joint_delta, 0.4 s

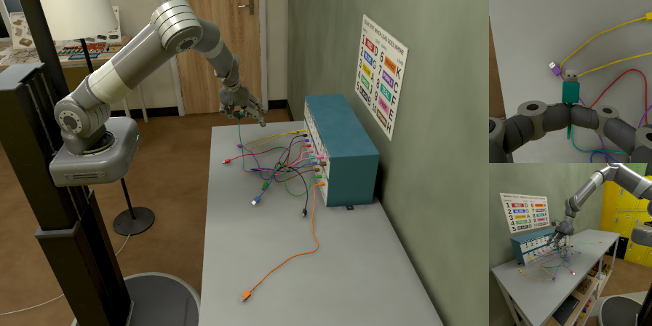R joints 15 51 62 114 126 -34 -77, 507 377 189, 13 40 -91, 97 -23 4, 0, tips 0 -11 159, 30 95 176, 0 8 162, -30 95 176. Torso joints 889. Base. Camera 509 -1015 893, 0 83 -55, 100 -4 -5

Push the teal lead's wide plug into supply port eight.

R523384439557447615658500t500516490i500500500m500475482r500500500 B500500500
